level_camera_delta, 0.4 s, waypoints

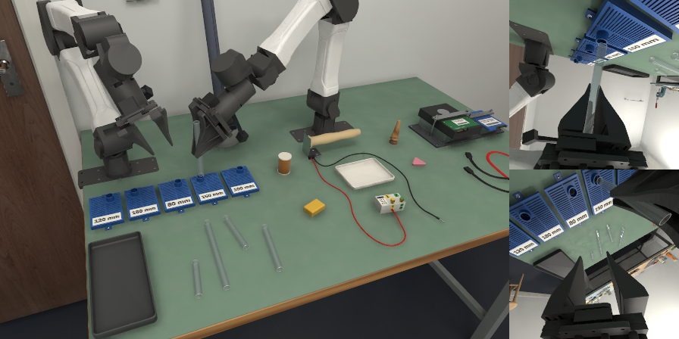R -193 461 691, 46 83 -32, 88 -37 29, 42. L -126 522 755, -69 50 -52, 60 -1 -80, 13. Camera 618, 1 60 80, 100 -2 0

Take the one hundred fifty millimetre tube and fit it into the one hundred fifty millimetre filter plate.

R500500500 L498503500500500500490
